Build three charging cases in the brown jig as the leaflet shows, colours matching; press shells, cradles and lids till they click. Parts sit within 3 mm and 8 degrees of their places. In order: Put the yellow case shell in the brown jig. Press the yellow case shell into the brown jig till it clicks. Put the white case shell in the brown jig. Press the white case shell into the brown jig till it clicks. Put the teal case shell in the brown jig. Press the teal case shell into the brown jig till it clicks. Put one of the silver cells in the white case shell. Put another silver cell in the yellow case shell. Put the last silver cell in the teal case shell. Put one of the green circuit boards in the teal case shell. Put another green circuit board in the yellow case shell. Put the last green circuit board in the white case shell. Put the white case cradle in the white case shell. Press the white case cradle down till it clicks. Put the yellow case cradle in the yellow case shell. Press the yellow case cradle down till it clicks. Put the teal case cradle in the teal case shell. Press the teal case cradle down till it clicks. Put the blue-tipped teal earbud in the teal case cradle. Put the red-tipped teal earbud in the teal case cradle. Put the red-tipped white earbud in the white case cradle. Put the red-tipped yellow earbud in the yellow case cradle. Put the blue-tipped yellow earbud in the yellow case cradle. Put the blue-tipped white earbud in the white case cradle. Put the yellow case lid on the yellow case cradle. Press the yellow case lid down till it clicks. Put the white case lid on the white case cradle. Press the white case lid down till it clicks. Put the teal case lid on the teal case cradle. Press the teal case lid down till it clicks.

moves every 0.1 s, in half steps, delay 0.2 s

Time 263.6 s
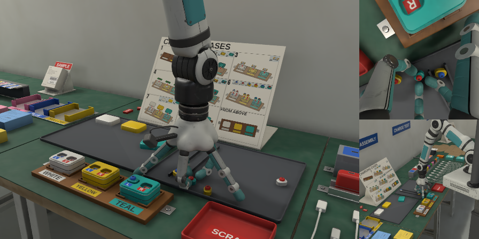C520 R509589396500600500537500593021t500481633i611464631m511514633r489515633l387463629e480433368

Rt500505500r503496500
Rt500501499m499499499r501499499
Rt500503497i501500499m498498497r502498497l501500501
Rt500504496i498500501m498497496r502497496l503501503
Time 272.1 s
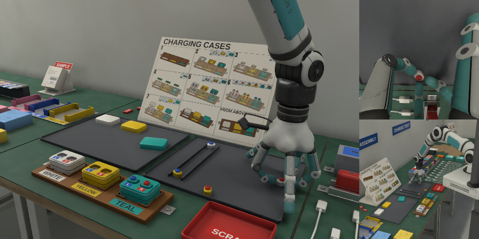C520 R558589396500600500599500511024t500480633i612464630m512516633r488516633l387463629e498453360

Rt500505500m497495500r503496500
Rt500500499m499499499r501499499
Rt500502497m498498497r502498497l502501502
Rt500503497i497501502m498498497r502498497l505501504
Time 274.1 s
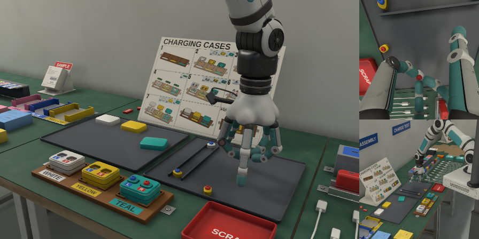C520 R533576398501600500600499495016t500484633i598468641m509513633r491513633l409470644e483430362

R394498506499518502500i503499498
R396498507499518502500l500500499
R396498507502518501500
R397498506502516501500
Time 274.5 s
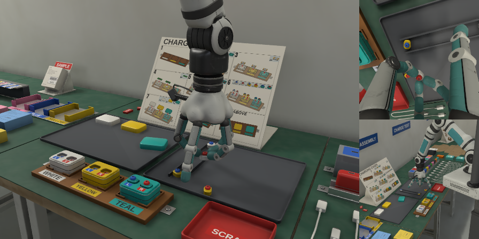C520 R510576401500600499598499482016t500484633i600468640m509513633r490513633l407470644e473424366

R395498505500516500500
R396498507500518500500
R396498507502518501500
R396498507500518503500
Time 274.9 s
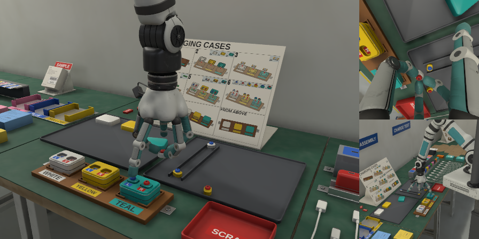C520 R488576402501600500595499469016t500484633i601467639m509513633r490513633l407470643e462419370

R397498506500518503500
R396500507502518501500
R397502506500518500500m499497499
R403504505500516500500
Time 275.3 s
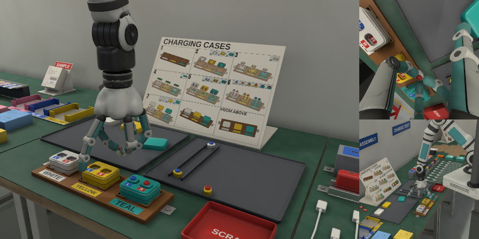C520 R465576405500600500590500456016t500484633i602467639m509513633r490513633l407470643e449417374

R413508506502516501500
R435512502502512501500
R460514500500506503500
R483508498
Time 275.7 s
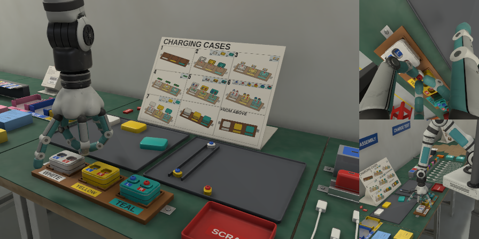C520 R445577407501600500584499446016t500484633i602467639m510513634r490513633l407470643e438418378

R496502499500502500500
Rm497497497r501497498
hold
hold
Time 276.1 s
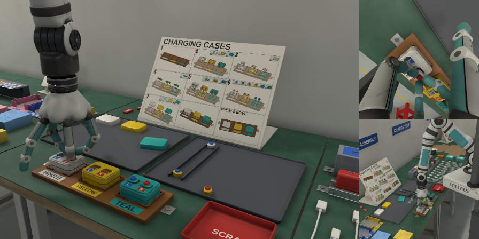C520 R441579407500600500583499444016t500484633i602467639m510513634r490513633l407470643e436419380

R501502498502498501500
R501506498502496501500
R500510497
R500510497
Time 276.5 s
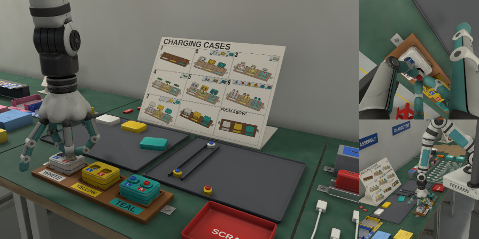C520 R441580407500600500583500445016t500484633i602467639m509513633r490513633l407470643e437419380

R500506497
R500502497t500503498m498498498r502498499
Rt500501499m499499499r501499499
Rt500499500m501500500r500501500
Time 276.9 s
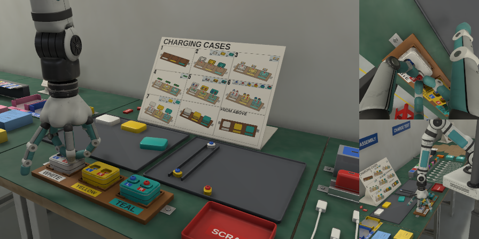C520 R441582407500600500584500445016t500484633i602467639m510513633r490512633l407470643e437421381

Rm501501500
Rt500499500r499501500
Rt500496500i505498496m502503500r498503500l492497495
Ri508497494m502503500r498503500l489496493
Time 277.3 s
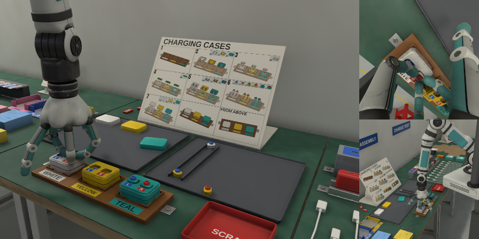C520 R441582407500600500584500445017t500483633i602467639m510513633r490513633l407470643e437421381

Ri508497493l485495490
Rl488496492
Ri505499496l491497493
Ri503499497
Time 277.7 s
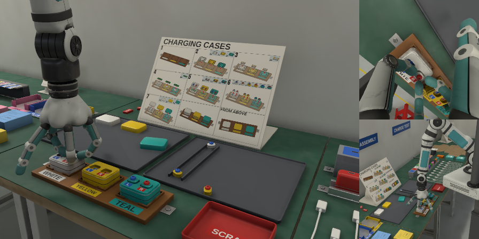C520 R441582407500600500584500445024t500480633i608465633m512516633r488516633l395466635e437421381

hold
Rm500500499
Ri501500499l498499498
hold
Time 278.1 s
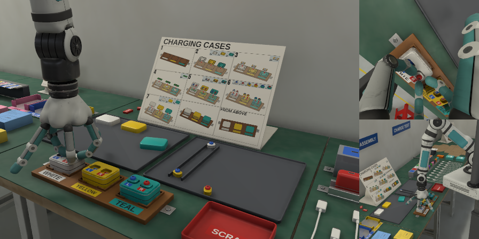C520 R441582407500600500584500445025t500479633i612464629m512516632r488516633l392465633e437421381

hold
R500486497l496499496
R503472497t500498500m501502500r499502499
R511472494500504500500
R525480490500510500500t500498500r499502500
R549486487500520500500
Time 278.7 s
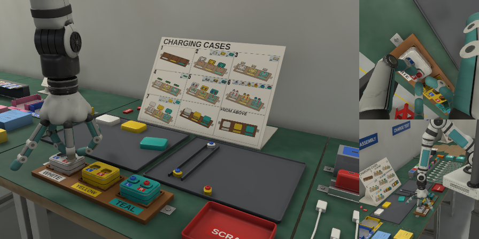C520 R442578407500600500584500445027t500478633i613464629m513517632r487517632l391465633e437417378

R572488481500530500500
R588492475500536500500
R593494475500538500500
R595498473498540499500
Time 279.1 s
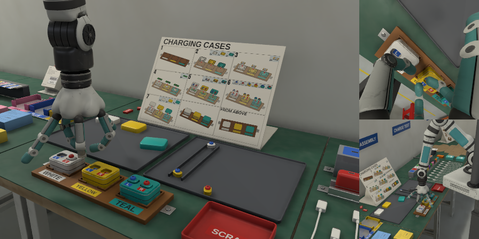C520 R454576404499600500573500431029t500477633i613464629m513518632r487518633l391465633e447416374

R595498473500540497500
R595498473500540497500
R596498475500540500500
R596500472500540500500
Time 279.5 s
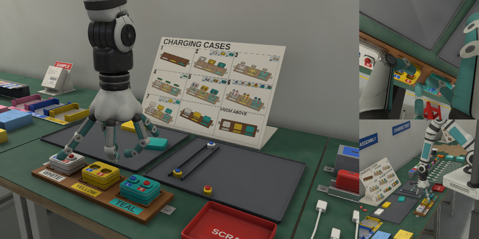C520 R475575398500600500549500413029t500477633i613464629m513518632r487518633l391465633e459417369

R596500472500540497500
R595500473500538497500
R593502475498538499500
R588510475500538500500
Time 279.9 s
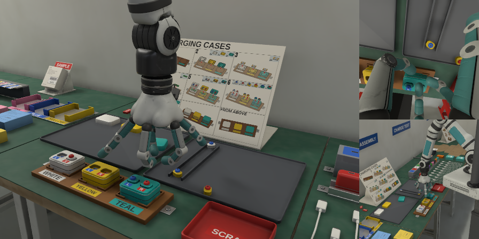C520 R496576393500600500520500402029t500477633i613464629m513518632r487518633l391465633e471419363

R581522477501534498500
R558534482500524497500
R535536488498514499500
R514522493
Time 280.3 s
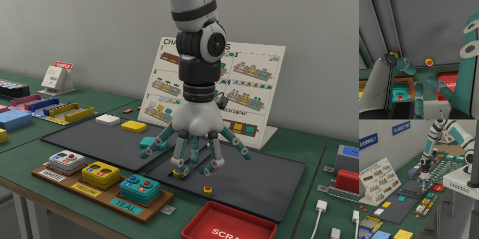C520 R514579388500600500494500400029t500477633i613464629m513518632r487518633l391465633e481426360

R503506497
R498498499501500498500
R498498499
hold
